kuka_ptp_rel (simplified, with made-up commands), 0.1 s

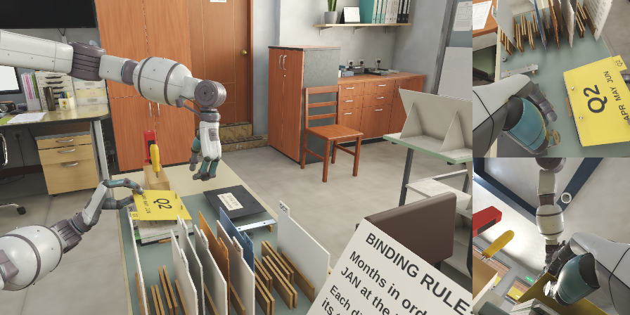R joints 31 -9 -92 63 -104 -78 115, 448 412 871, 94 33 -10, 8 8 99, 0, tips 22 49 152, 34 66 154, 9 65 154. L joints 76 58 -80 79 93 -77 -32, 637 441 931, -43 29 -86, -47 73 49, 18, tips 21 -39 153, 30 -77 154, 6 -77 155. Torso joints 560. Base. Camera 751 -590 1351, 2 94 -34, 100 -2 -2

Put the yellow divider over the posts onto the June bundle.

R: PTP_REL {A1 -0.79, A2 0.62, A3 1.33, A4 2.54, A5 2.80, A6 2.52, A7 -3.17}
